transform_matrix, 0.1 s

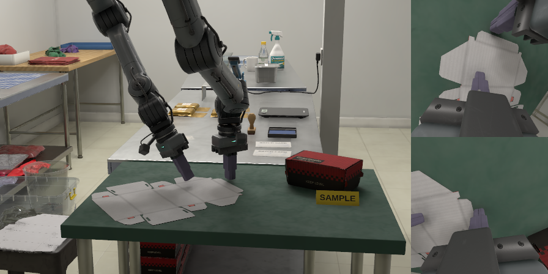R 422 -38 21, 2 0 -100, 99 -11 2, 0. L 300 3 32, 33 -34 -88, -10 -94 32, 0. Base. Camera -600 -1349 551, 56 79 -24, 81 -58 -1
right matrix: 0.110 0.994 0.021 0.422 0.994 -0.110 0.002 -0.038 0.004 0.021 -1.000 0.021; gripper: 0.000
left matrix: 0.939 -0.103 0.327 0.300 0.014 -0.941 -0.338 0.003 0.342 0.322 -0.883 0.032; gripper: 0.000
base: 0.000 0.000 0.000

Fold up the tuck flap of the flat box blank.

right matrix: 0.114 0.993 0.025 0.428 0.993 -0.115 0.000 -0.034 0.003 0.025 -1.000 0.014; gripper: 0.005
left matrix: 0.933 -0.108 0.342 0.308 0.021 -0.935 -0.354 -0.002 0.358 0.337 -0.870 0.025
